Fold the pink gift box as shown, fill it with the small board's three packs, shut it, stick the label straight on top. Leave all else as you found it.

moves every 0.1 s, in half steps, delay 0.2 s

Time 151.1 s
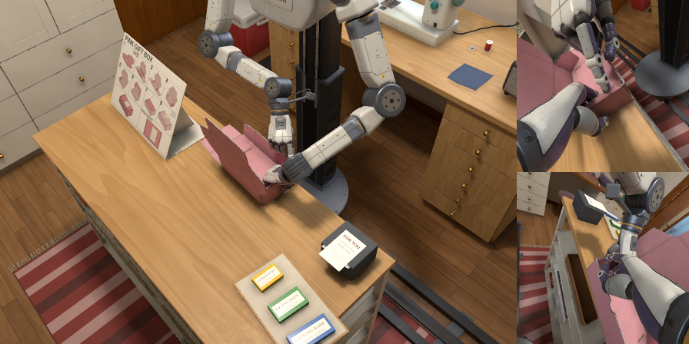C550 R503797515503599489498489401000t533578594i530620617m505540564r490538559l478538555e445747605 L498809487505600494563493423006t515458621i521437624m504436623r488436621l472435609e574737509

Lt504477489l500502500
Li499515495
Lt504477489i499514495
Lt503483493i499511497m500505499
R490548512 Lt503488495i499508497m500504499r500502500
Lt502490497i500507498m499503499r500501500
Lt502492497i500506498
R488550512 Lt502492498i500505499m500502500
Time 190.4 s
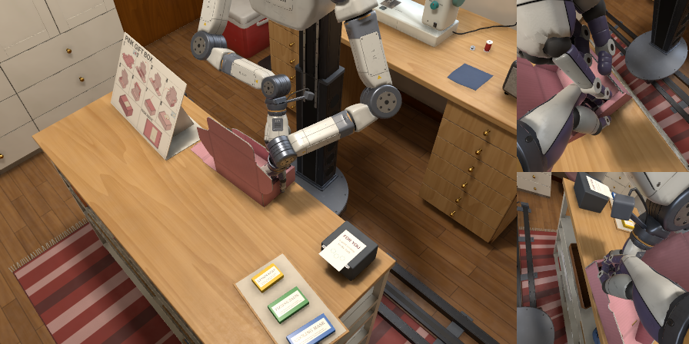C550 R500791514501599511496511401000t533578595i528608622m505541564r490538559l478537555e441740591 L496809489519595474561468428004t517462624i520443623m504443623r488445621l473443609e572738508

R494540503515500503500
R493542503517500503500
R492544502519500504500
Ri502501500
R492542500
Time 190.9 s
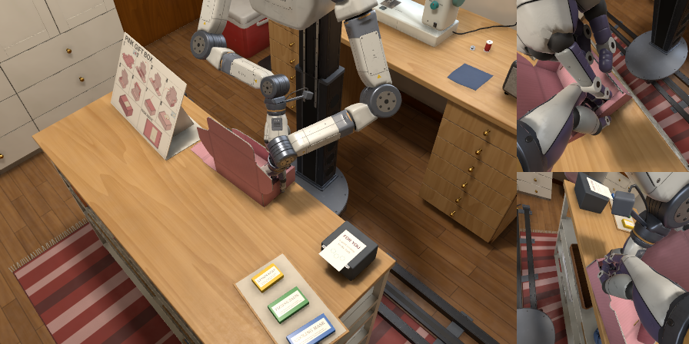C550 R500792515502600510497510401000t533578595i528612620m505541564r490538559l478537555e440740593 L496809489519595474561468428004t517462624i520443623m504443623r488445621l473443609e572737508

hold
Ri501500501
hold
Ri501498501
R495538495i500496502
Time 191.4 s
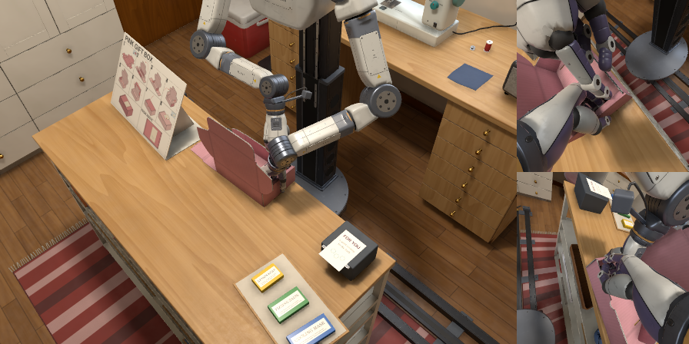C550 R500792516503600509497509400000t533578595i529613620m505541564r490538559l478537555e440741593 L496809489519595474561468428004t517462624i520443623m504443623r488445621l473443609e572738508

R497530493520500506500
R498518490515500505500i500495502
R500508490511500506500
R502500487509500504500
R502494489507500505500i500497501
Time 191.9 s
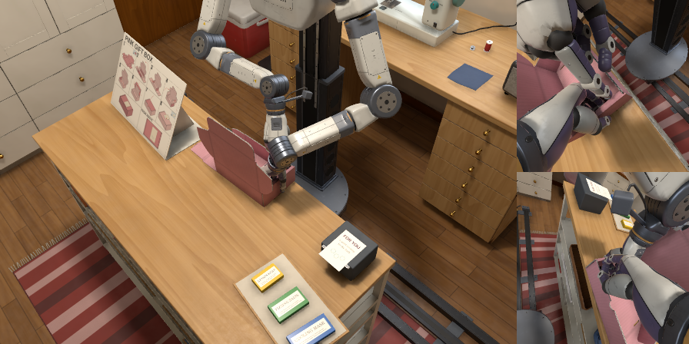C550 R500792515503600508497509400000t533578595i529611621m505541564r490538559l478537555e440741593 L496809489519595474561468427004t517462624i520443623m504443623r488445621l473443609e572738508

R502490489505500503500
R504492489500500502500e502492487
R504500491498500500500i500502499
R503510493
R501516496
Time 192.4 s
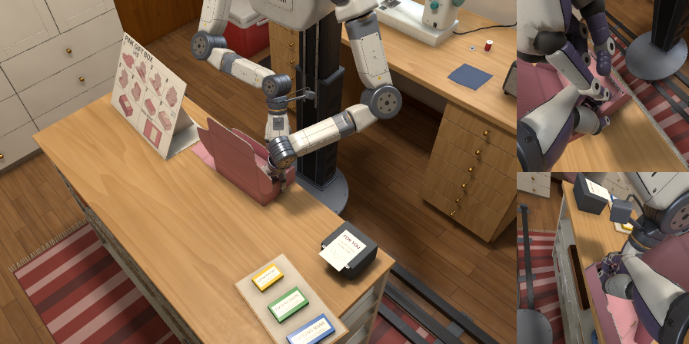C550 R501790513500600509496509400000t533578595i529607622m505541564r490538559l478537555e441740591 L496809489519595474561468427004t517462624i520443623m504443623r488445621l473443609e572738508

R500516498i500501500
R498514500502500500500
R496516501
R494520501506500501500
R494524501
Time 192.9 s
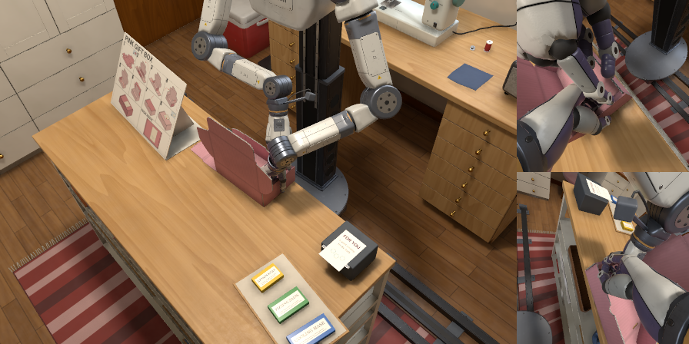C550 R501792513501600508496508400000t533578595i529611621m505541564r490538559l478537555e441740591 L496809489519595474561468427004t517462624i520443623m504443623r488445621l473443609e572737508

R492526502508500500500
R493528503i499496502
R491528504511502502500
hold
Ri497493503
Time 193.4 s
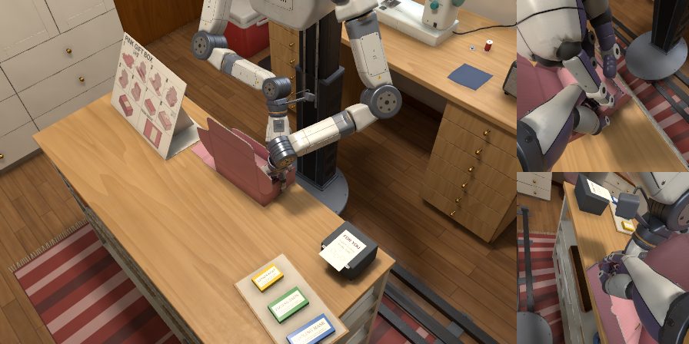C550 R501793513501600507497507400000t533578595i531616619m505541564r490538559l478537555e441740592 L496809489519595474561468427004t517462624i520443623m504443623r488445621l473443609e572737508

Ri497492504
R490524502i496491504
Ri496488505
Ri495487505
Ri495486505
R490518502509502502500
R492510500505502503500i494485506
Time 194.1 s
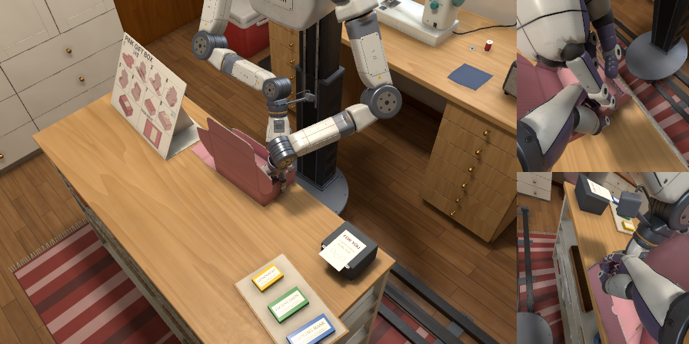C550 R502794513502600507497507400000t533578595i531617618m505541564r490538559l478537555e441741592 L496809489519595474561468427004t517462624i520443623m504443623r488445621l473443609e572738508

R495500497503500504500i494484506
R497494494500500502500i495484506
R497492494496502501500i495484505
R494496499492502502500i497486504
R492502502492500502500
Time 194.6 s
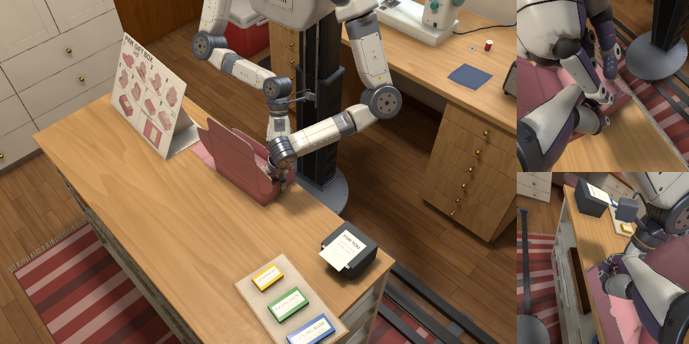C550 R502792512501600505498505400000t533578595i527606622m505541564r490538559l478537555e441741592 L496809489519595474561468427004t517462624i520443623m504443623r488445621l473443609e572738508

R494506499496500501500i502504499
R498510498i503510498
R498516502i503511497
R497518505i502508497e493500505
R493522505i502507498
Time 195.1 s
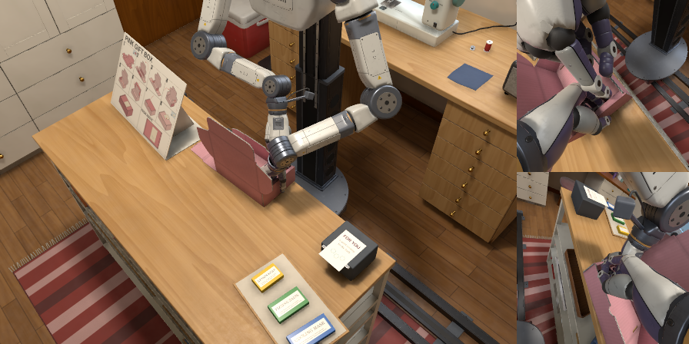C550 R501792513500600500497500400000t533578595i527603624m505541564r490538559l478537555e440741595 L496809489519595474561468427004t517462624i520443623m504443623r488445621l473443609e572737508

R493526503i503505498
R493530503
R493534503i502503499
R491536504
R491538504
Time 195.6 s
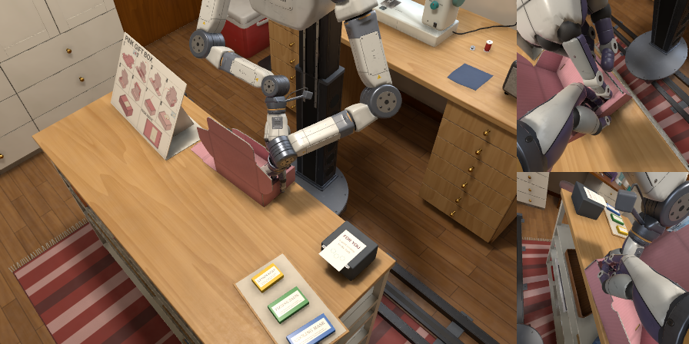C550 R500794515501600496497496400000t533578595i529611620m505541564r490538559l478537555e439742597 L496809489519595474561468427004t517462624i520443623m504443623r488445621l473443609e572737508

Ri500497501
Ri500496502
hold
Ri499495502
Ri499494503
Ri498493503
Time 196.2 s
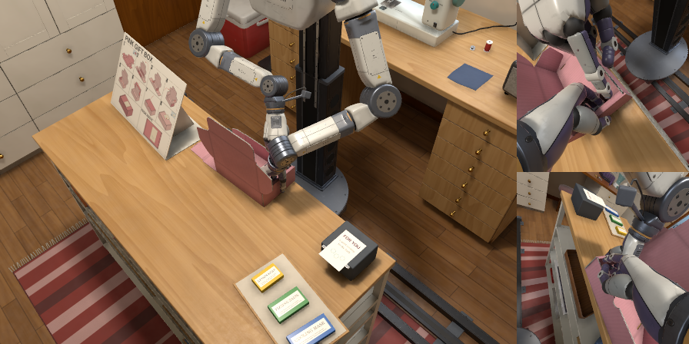C550 R500796517502600493498493400000t533578595i531616619m505541564r490538559l478537555e438743600 L496809489519595474561468428004t517462624i520443623m504443623r488445621l473443609e572737508

R495528493i498492503
R493530493521502504500i498489504
R491530494527502505500i498490504
R489534496531500504500i498490504
R487536496534500506500i498489504
R485540497536502505500i498488504
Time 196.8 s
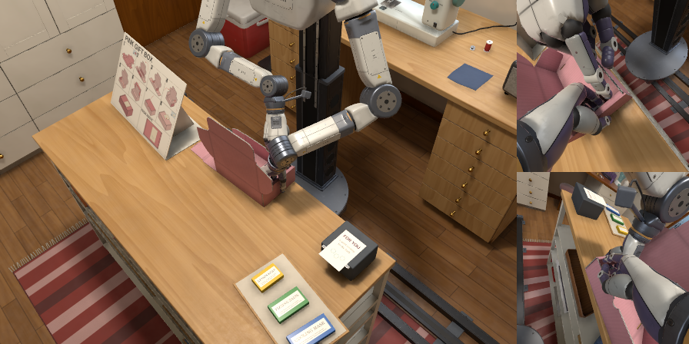C550 R500795516502600497498497400000t533578595i530616619m505541564r490538559l478537555e438743599 L496809489519595474561468428004t517462624i520443623m504443623r488445621l473443609e572737508

R485544497538502507500i497484506
R485548499538502507500
R486552501540502507500i496484506
R486554501i495483506
R486556503534502510500i495482507
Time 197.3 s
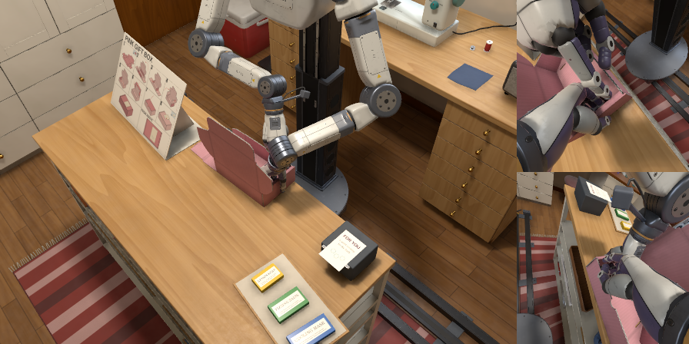C550 R499793516504600505498505400000t533578595i531615619m505541564r490538559l478537555e438741595 L496809489519595474561468428004t517462624i520443623m504443623r488445621l473443609e572737508

Ri495481507
Ri494480507
R486558503i494481506
Ri494480506
Ri494479506
Ri493478506 Lt502472487i500512497m500504499
Ri493477506 L506520499t501475489i500510497
Lt501477490i500509497m500503499r499501500
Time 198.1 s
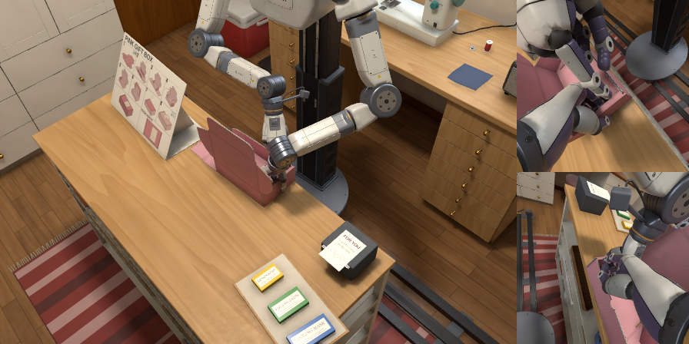C550 R499793516505600507499507400000t533578595i530614620m505541564r490538559l478537555e438741595 L496809489519595474561468428004t517462624i520443623m504443623r488445621l473443609e572738508

Ri494477506 Lt501479491i500508497m500502499
Ri494476506 Lt501480493i500507498r500501500
L506518497t501481493
Ri493475506 Lt501482493m500501500
Li500507498
Ri493474507 Lt501483494
Lt501479492i500509497m500502499r500502499
Ri493473506 L506510497t503469485i500514494m501505498r500503499
Ri493474506 L506504497t502475489i500511496
L502500498t501492497i500504499m500502499r500501500
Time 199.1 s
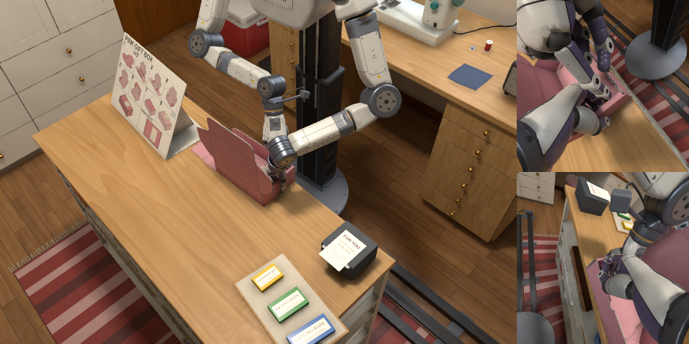C550 R500793515505600507499507400000t533578595i529612621m505541564r490538559l478537555e438740594 L496809489520594474561467428005t516462624i520442624m504442623r488445621l473443609e572738508

Ri493474506 L498498500t500502500i500499500m499499500r500499500l500499500
L498498500t500504500i500497500m499497500r500497500l500496500
L498500498t500503500i500497500m500496500r500496500l500496500
Ri494475505 Lm500498500
Li500501500
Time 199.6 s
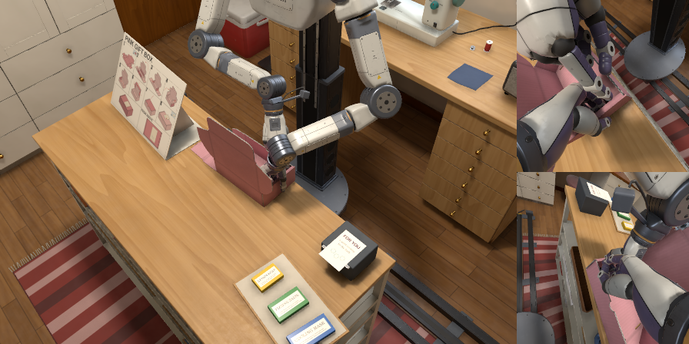C550 R500792515505600507499507400000t533578595i529611621m505541564r490538559l478537555e438740594 L496808489521594474560466428010t516465624i520439624m504440624r487443621l473442609e572737508

Li500502500m500501500
Ri494473505
hold
Ri494472505
hold
L498506492
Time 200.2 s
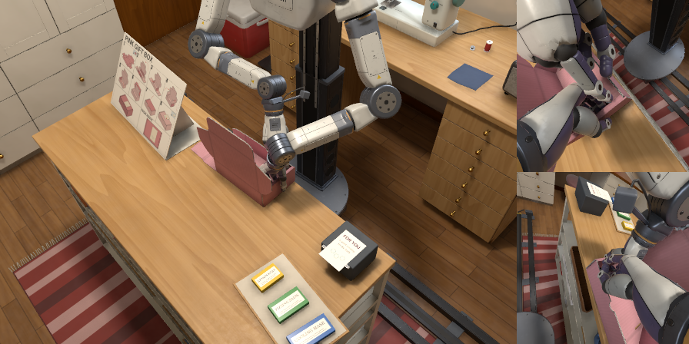C550 R500792515505600507499507400000t533578595i529611621m505541564r490538559l478537555e438740594 L496808489521594473560466428013t516467624i520439624m504439624r487440622l473439609e572737508

Ri494472506
L498506492
Ri494471506
hold
Lt500500499
R486556513531502510500i494470506
R488546510527502511500
R491534508522502510500i494469506
R495524507518504509500e510494480 Lt500500501
R497516507516502507500
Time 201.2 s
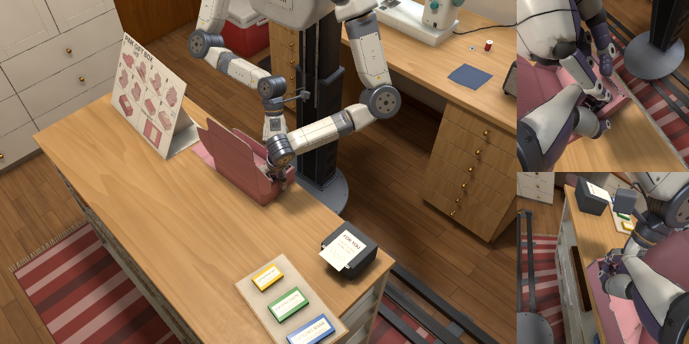C550 R500792514504600507499507400000t533578595i529610621m505541564r490538559l478537555e438740594 L496808489522594473560466428012t517467623i520439624m504439624r487440622l473439609e572738508

R499506506512502508500
R503476495503500504500i502508499
R494472499i503519497
R484476503i504518497 Li500502499
R480478504i503512497
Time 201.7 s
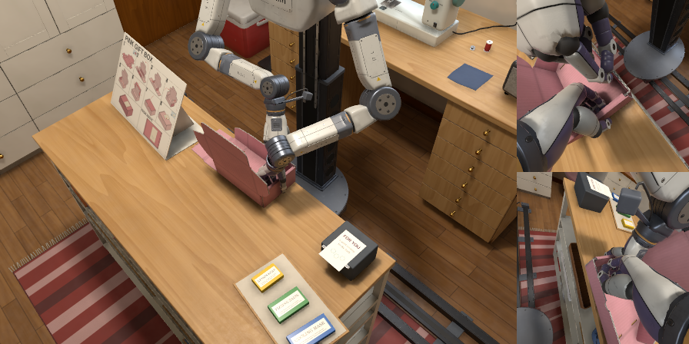C550 R499791515501600510497510401000t533578595i524589626m505541564r490538559l478537555e439740592 L496808488522594474560466428013t516467624i520439625m504439624r487440622l473439609e572738508

R484482503i503510497 Lt500499499
hold
R498498502500500500500
Lt500498500
R500502500 Li500502500
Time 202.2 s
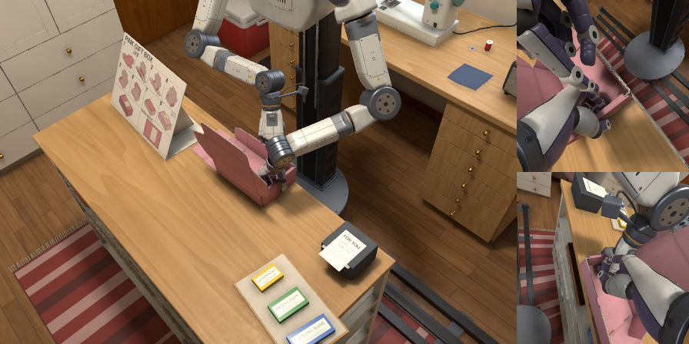C550 R496787515500599511497511401000t533578595i529610622m505541564r490538559l478537555e436739592 L496808488522594474560466428013t516467623i520439624m504439624r487440622l473439609e572738508

Lt499502501i501497501m500502502r500505500l500504500
Lt499503501i501496501
Lm500503501r500505500l500504500
Lt500492498i500502499m500500499r500499500l500499500
Lt501478493i500510498m501503498r500498500
Lt503468486i499516495m501506496
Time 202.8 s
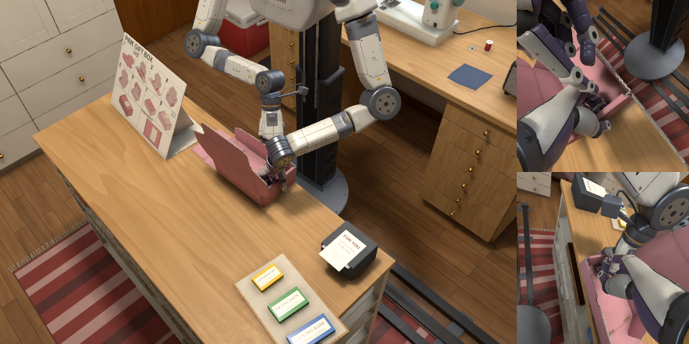C550 R496787515500599511497511401000t533578595i529610621m505541564r490538559l478537555e436739592 L496808488521594474560466428016t516470625i521436625m504441626r487444622l473443609e572738508

Lt503473487i499515495m501509496r501503499
Lt503474487i499517493m500511495r501506498l500501500
hold
Lt503474487r500504498
Lt503473487
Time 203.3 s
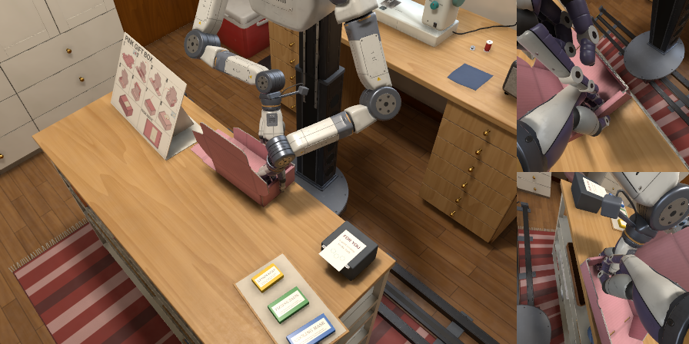C550 R496787515500599511497511401000t533578595i529610621m505541564r490538559l478537555e436739592 L496808488521594474560466427005t516461623i520440624m504441624r488443622l473441609e572738508

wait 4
L500498502
L501496504
L501498504
hold
hold
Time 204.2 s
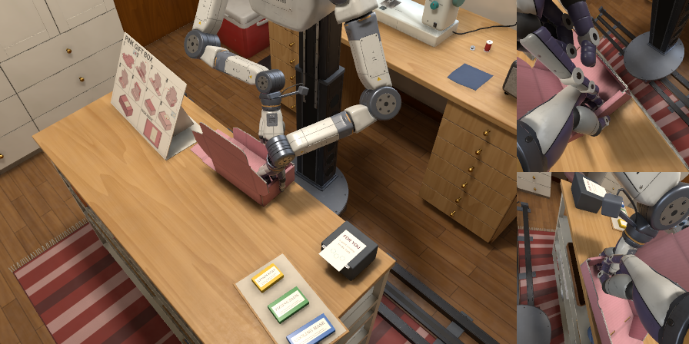C550 R496787515500599511497511401000t533578595i529610621m505541564r490538559l478537555e436739592 L496808489521594474560466427005t516461623i520441624m503442624r487444621l473442609e572737508

R481498520492504500500 Lt502481492i500512496m501507497r500502499
R461494542484510501500 L500500500500500500500t501494498i500503499m500502499r500501500
R438494561476514503500e446510590 L502498500508500509500t500501500i500499500m500499500r500499500l500499500
R427492565474516503500e442504599 L502496500518500517500t500503500i500497500m500497500r500496500l500496500e513500506
R413496557480516502500e438492593 L506498497524500520500m500497500
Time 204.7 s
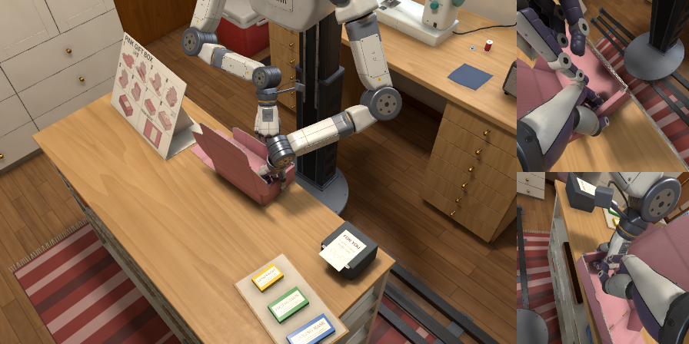C550 R491786520500600504493504400000t533578595i529610621m505541564r490538559l478537555e432740598 L496808489521594475560467427007t516462623i520440624m504441625r487444621l473442609e572737508

R407496544490514502500e442482578 L505498495525500522500
R399498534496514501500e444474568 L504498491525500522500
R398500530498514500500e447470563 L503500493523500522500t499503501i501497501m500504501r500504500l499504500
R396500530498514500500e449466563 L502500498515500513500
R400500529498512500500e456464559 L502500500507500505500i501499501m501500500r500501500l500500501
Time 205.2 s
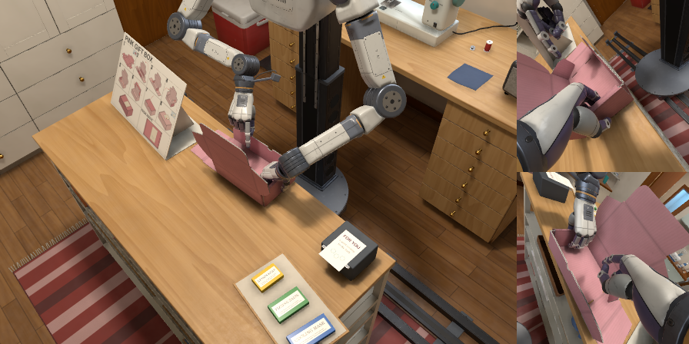C550 R469785532498600491480491402000t533578595i529610621m505541564r490538559l478537555e418737619 L496807489503600494563494423014t516466623i520436625m503438625r487440621l473438609e575737509

R410508528498512500500e465468553 L500498500t501486496i500507498m501500498r500498500l500498500
R426518520498510500500 Lt503473489i499514495m501504497r500497501
R458532512 Lt503468485i499516494m500509496r501505498
R483540505 Lt503477489i499515494r501505498
R498530500 Li500516494m500509497r501505498l500501500
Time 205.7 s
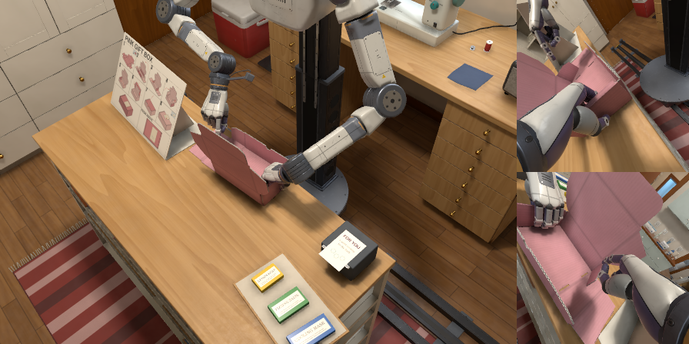C550 R447787538497599490471489405000t533578595i529610621m505541564r490538559l478537555e408729634 L496807489499600499564500423004t516459621i521439624m504440624r487440622l472440609e575737509

Lt503477489i500517494r500503499
Lm501509497l500502500
Lt502475488m501509496
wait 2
R500500502
R501498504
R501498504
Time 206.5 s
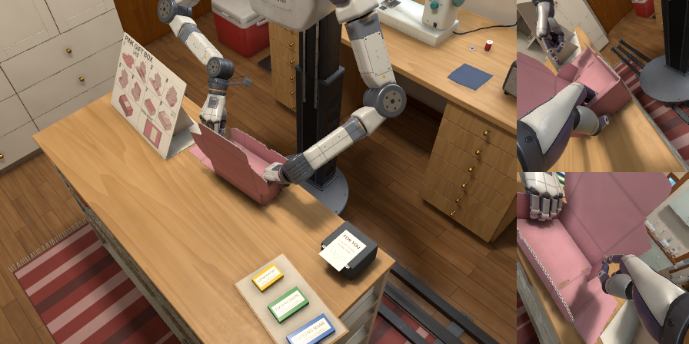C550 R446792538497599490471489405000t533578595i529610621m505541564r490538559l478537555e409730635 L496807489499600499564500423003t516459622i521440624m505441625r487443621l472442609e575737509

Li499517493m500510495r501503499
hold
hold
R493508497500498500500
R487516494500494500500
R487518494500494500500
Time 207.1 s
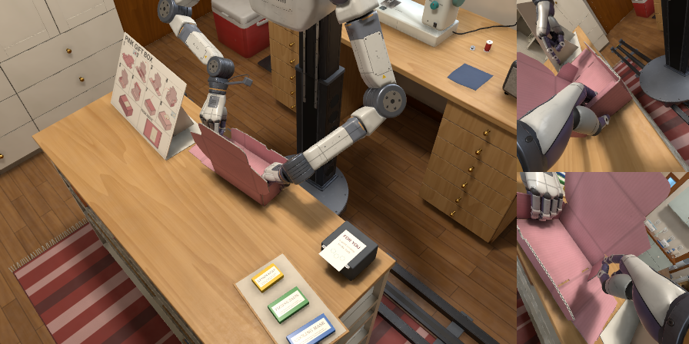C550 R446792539497599490471489405000t533578595i529610621m505541564r490538559l478537555e408730636 L496807489499600499564500423003t516459622i520440624m504442625r488443621l472442609e575737509

R492516500500496500500
R499514504
R503514506 Lt502476488
R505512505
R503514507i500499500
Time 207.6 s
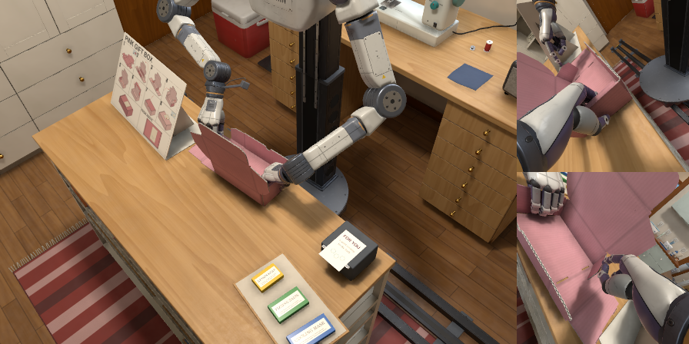C550 R444796538497599490474489404000t533578595i529610621m505541564r490538559l478537555e408730636 L496807489499600500564500423003t516459622i520440624m504442625r488443621l472442609e575737509

R502518508i500497501
R502520508
R502522508
R502524508
hold
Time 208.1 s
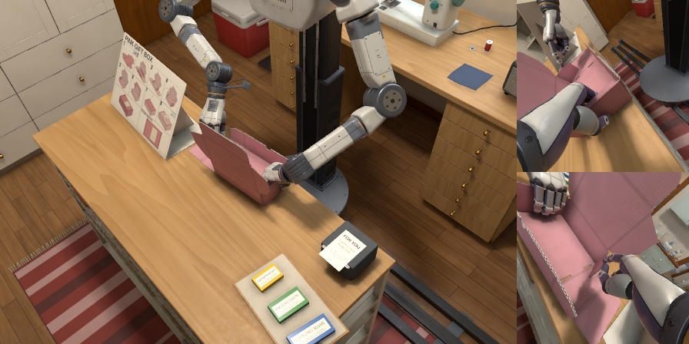C550 R445797540497599487474487404000t533578595i529614619m505541564r490538559l478537555e409731638 L496807489499600499564500423003t516459622i520440624m504442624r488443621l472442609e575737509

Ri499493503 Lt501477489m500511494
hold
Ri498492503
Ri498491504
R495500497i498491504e488492482
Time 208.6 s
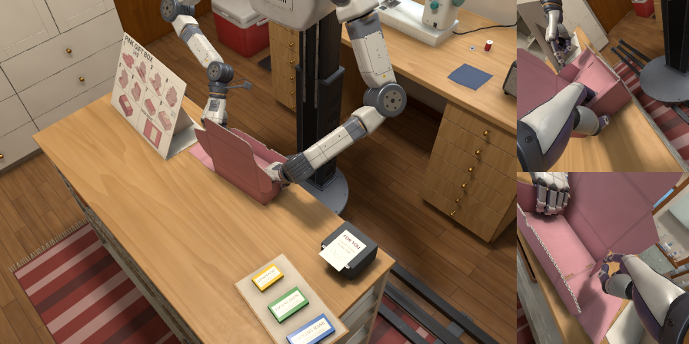C550 R446798541497599486475486404000t533578595i530615619m505541564r490538559l478537555e410731639 L496807489499600499564500423003t516459622i520440624m503442624r488443621l472442609e575737509

R492472491510500500500i498490504
R513454485508498500500i498490503
R552450484506494499500i500498500
R590464489506492499500i501505498
R608476491506492499500i501506498e535534448
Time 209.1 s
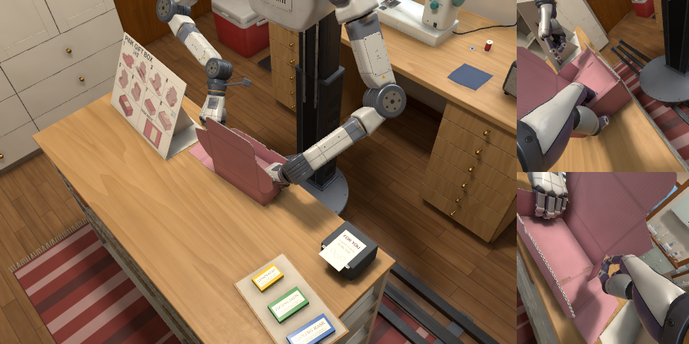C550 R447792539497599489476489404000t533578595i527603623m505541564r490538559l478537555e408729636 L496807488499600500564500423003t515459622i520440624m503442624r488443621l472442609e575737509

R617482492506492499500i501504499e546538444
R616484490504492499500e554540443
R614486488504492499500i500501500e562538443
R613490486506492499500e568536440
R610496477508492498500e573530433
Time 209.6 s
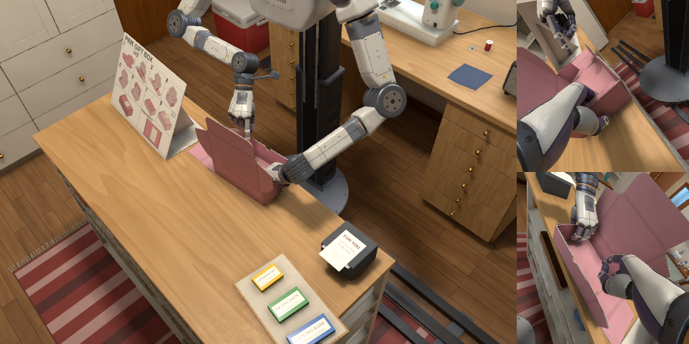C550 R474787537499600493482493402000t533578595i529610621m505541564r490538559l478537555e417737624 L496807489499600499564500423003t516459622i520440624m503442624r488443621l472442609e575737509

R612504466514490497500e581524421
R602516458516490499500e580516419
R589524456516490499500e576508428
R563536466512494498500e558506452
R531546482e533504481
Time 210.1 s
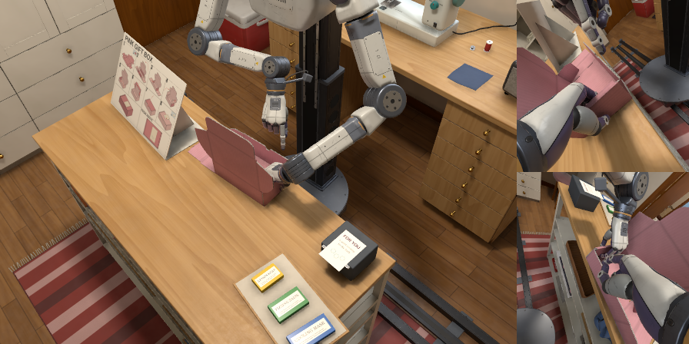C550 R501788529500600503490503401000t533578595i529610621m505541564r490538559l478537555e436744606 L496807489499600499564500423003t516459622i520440624m503442624r488443621l472442609e575737509

R503544493 Lt501477490m501512494
R493528493
R488512490
R487504486
R487502486
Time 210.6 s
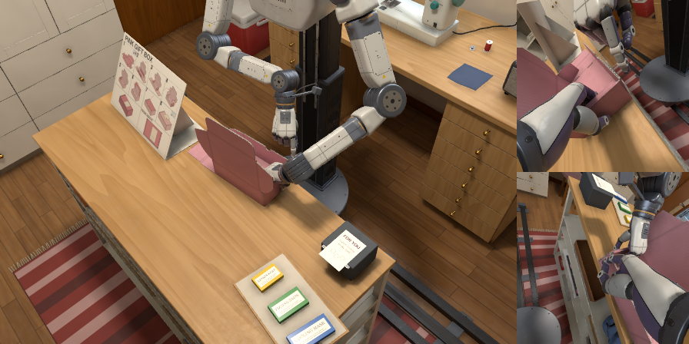C550 R506797525501600507492507401000t533578595i529610621m505541564r490538559l478537555e444745601 L496807489499600499564500423003t515460623i520440624m503442624r488444621l472442609e575737509

R489500486
R490500490
hold
R495500497500500502500
Ri499502499
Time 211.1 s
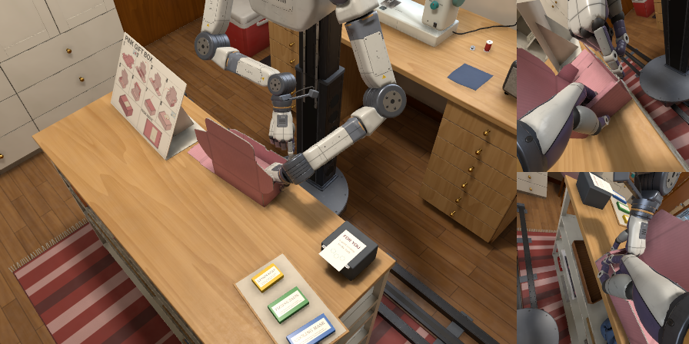C550 R504797522501600507492507401000t533578595i529608622m505541564r490538559l478537555e443745600 L496807488499600499564500423003t515460623i520440624m503443624r488444621l472442609e575737509

Ri499503499
hold
R495502497i499504498
R493502495
R493500493
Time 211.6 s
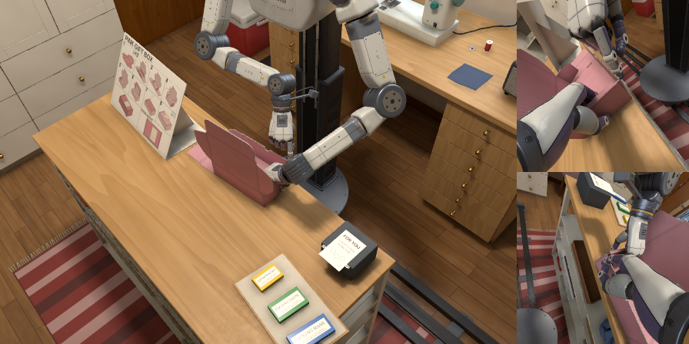C550 R504797522500600507493507400000t533578595i529608622m505541564r490538559l478537555e443744599 L496807488499600499564500423003t515460623i520441624m503443624r488444621l472442609e575737509

R493500493i498504498
R492502491
R492502491i498504499
Ri498503499
hold
